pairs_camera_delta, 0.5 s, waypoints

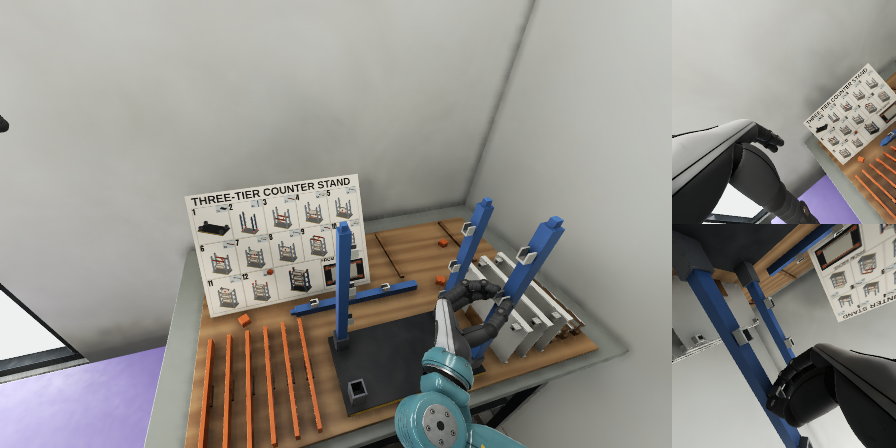R 261 119 442, 90 -44 6, -30 -49 82, 9, tips 20 35 123, 23 59 123, 7 58 122. L -313 -63 215, 0 79 61, 27 59 -76, 96, tips 15 12 123, 21 -106 124, 4 -106 125. Base. Head -16 38. Camera 1437, 0 -79 -61

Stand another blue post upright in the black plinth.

R: position x=+0 y=+10 z=+8 grip=-9 thumb thumb_x=+1 thumb_y=+23 thumb_z=-9 index index_x=-2 index_y=-11 index_z=-4 middle middle_x=-1 middle_y=-9 middle_z=-4 | L: position x=+0 y=+0 z=-1 | base forward=+0 left=+0 turn_left=+0.0
